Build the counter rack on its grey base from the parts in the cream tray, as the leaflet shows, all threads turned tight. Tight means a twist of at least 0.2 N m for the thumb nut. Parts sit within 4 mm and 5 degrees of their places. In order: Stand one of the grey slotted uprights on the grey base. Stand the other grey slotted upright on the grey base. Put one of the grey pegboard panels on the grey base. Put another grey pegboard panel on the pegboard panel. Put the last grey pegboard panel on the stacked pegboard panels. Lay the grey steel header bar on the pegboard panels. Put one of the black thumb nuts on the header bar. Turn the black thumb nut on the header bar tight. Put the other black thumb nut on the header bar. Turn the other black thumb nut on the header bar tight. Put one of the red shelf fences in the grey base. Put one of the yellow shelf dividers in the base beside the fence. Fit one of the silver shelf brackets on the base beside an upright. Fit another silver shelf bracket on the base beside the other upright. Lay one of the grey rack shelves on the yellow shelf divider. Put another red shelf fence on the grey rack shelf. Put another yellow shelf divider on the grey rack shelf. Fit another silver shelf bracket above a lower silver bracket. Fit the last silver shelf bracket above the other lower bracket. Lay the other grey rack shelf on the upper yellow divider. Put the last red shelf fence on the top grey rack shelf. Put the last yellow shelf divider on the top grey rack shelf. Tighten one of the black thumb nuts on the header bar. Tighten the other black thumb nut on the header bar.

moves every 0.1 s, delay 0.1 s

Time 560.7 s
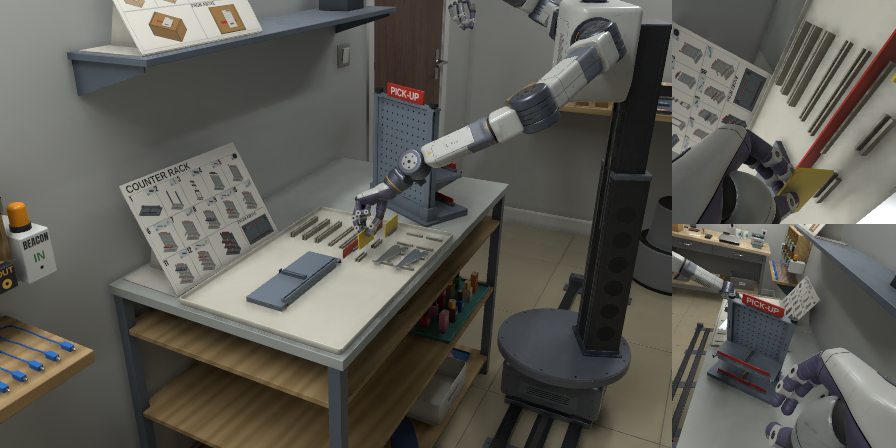C524 R614569837518591463420491441013t515533624i524561625m507561625r490540566l478539559e695564886 L519676646477589461585498447000t515460624i524447625m506447625r490457556l479461553e618594633

L536457517502510494500e524467470
L538454519503511493500e524466473
L538454520503511493500
L538455520503511493500
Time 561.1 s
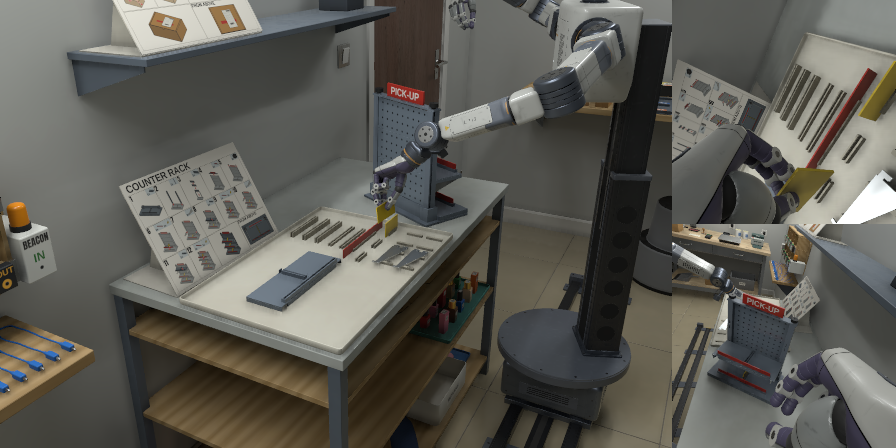C524 R614569837518591463420491441013t515533624i524561625m507561625r490540566l478539559e695564886 L533659652478592467576494436000t515460624i524447625m506447625r490457556l479461553e628582621

L538456521503512493500
L538456521503512493500
L538456522503512494500
L538456524503511494500
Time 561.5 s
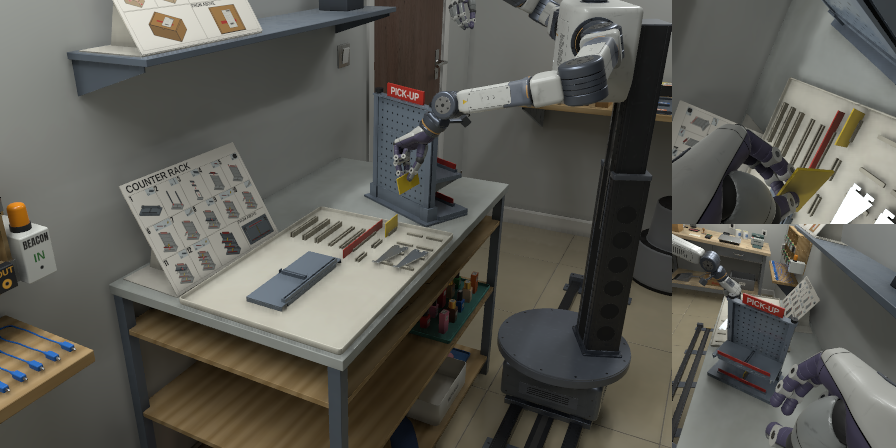C524 R614569837518591463420491441013t515533624i524561625m507561625r490540566l478539559e695564886 L550640662482595473563491423000t515460624i524447625m506447625r490457556l479461553e640572613

L539457525503511493500
L538458526503512493500
L537459527503512493500
L537459529504512494500
